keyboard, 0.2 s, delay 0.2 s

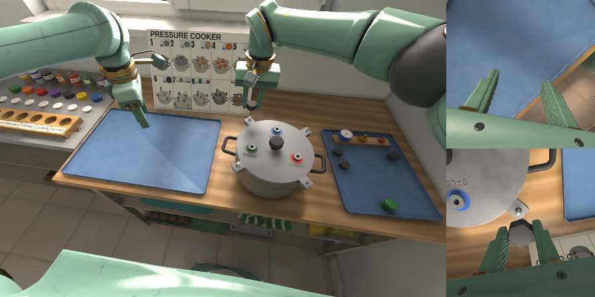R 88 358 427, -1 100 -2, -99 -1 12, 32. L -221 343 362, 1 100 1, 31 1 -95, 56. Base. Head 8 54. Camera 1317, 0 81 59, 100 0 0

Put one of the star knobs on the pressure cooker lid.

R> x32
